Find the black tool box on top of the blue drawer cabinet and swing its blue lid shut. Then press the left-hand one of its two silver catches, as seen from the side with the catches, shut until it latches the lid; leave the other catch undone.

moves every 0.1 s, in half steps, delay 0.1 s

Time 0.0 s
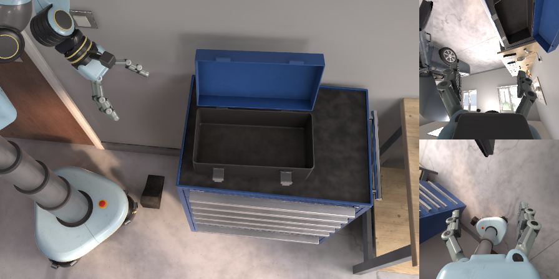C567 R341817242535592482417521448104e273795308 L447712369556578472554490583104e400658463

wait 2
L506502499496498501500
L517508494493494504500
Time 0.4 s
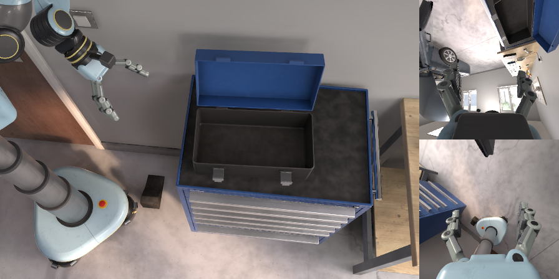C567 R341817242535592482417522448104e273795308 L448712369556577471554492584104e401658463

L530514489487488505500
L544522487481482508500
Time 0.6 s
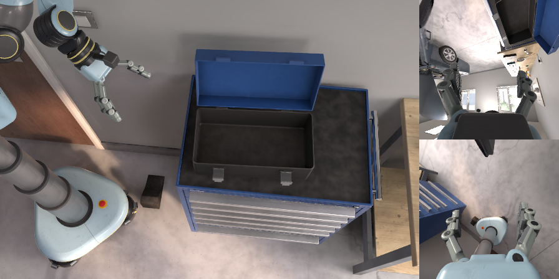C567 R341817242535592482417522448104e273795308 L451713368556577471551495586104e405661463

L554530486477478509500
L565542488474472512500
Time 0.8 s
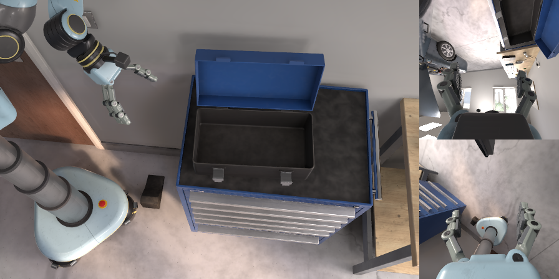C567 R341817241535592482417522448104e273795308 L456716367556577469545504589104e411667463

L571554489470466512500
L576568492466458515500
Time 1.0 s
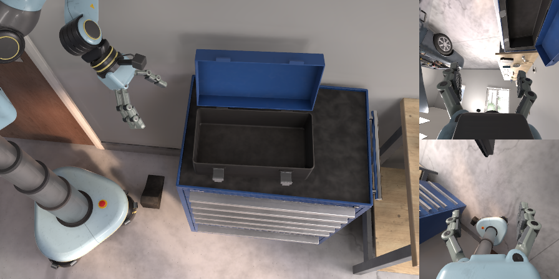C567 R341817242535592482417521448104e273795308 L463721366555576467534515593104e418677463

L577582496467454517500
L575598505468450521500
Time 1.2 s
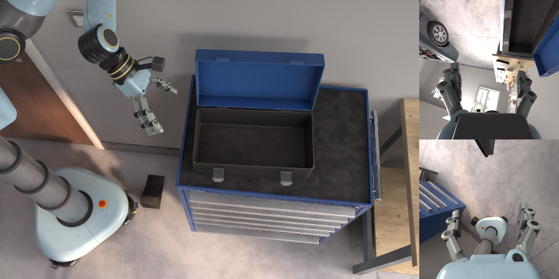C567 R341817242535592482417521448104e273795308 L471729365556576467519528594104e425688463

L570610510470448521500
L561620518472446520500e529640490
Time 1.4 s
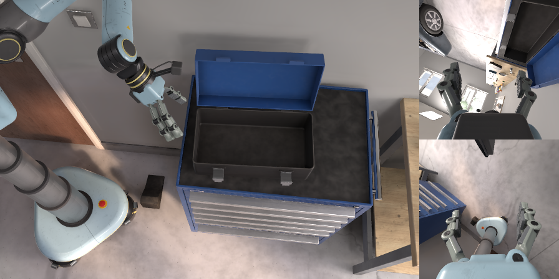C567 R341817242535592482417521448104e273795308 L478740366555577468500539592104e429702462

L550624522475446519500e514638491
L534624526477448519500e500632490
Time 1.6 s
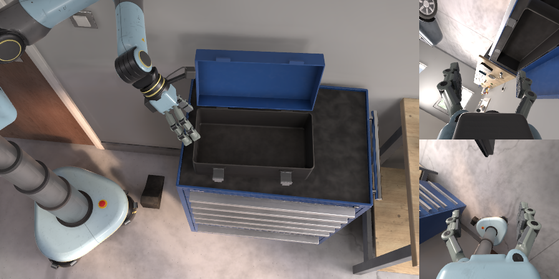C567 R341817242535592482417521448104e273795308 L484753368555578471480546586104e431716461

L524616528483452516500
L514604528487458515500
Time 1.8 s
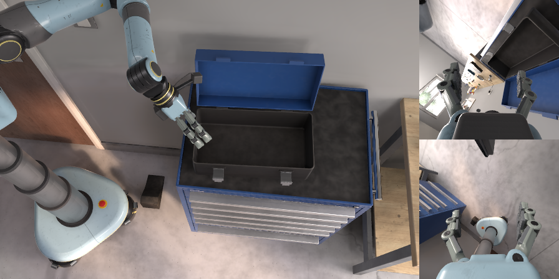C567 R341817242535592482417521448104e273795308 L487765371555580475463550578104e430727460

R498498500 L507586525490466512500
L502564520493474508500
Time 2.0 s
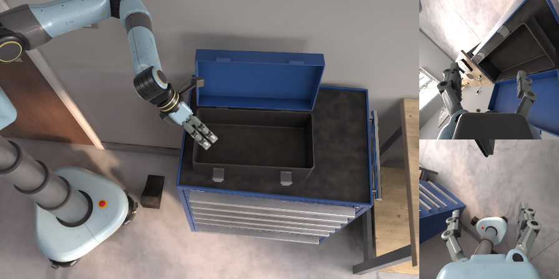C567 R341817242535592482417521448104e273795308 L488774373554582478451551571104e429734460

L499540515497484505500
L497518507500492502500
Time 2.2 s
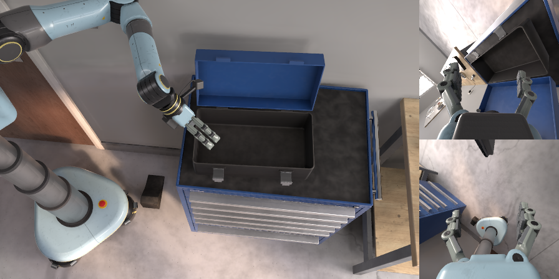C567 R341817242535592482417521448104e273795308 L488779375554582481446551567104e428738459

hold
hold
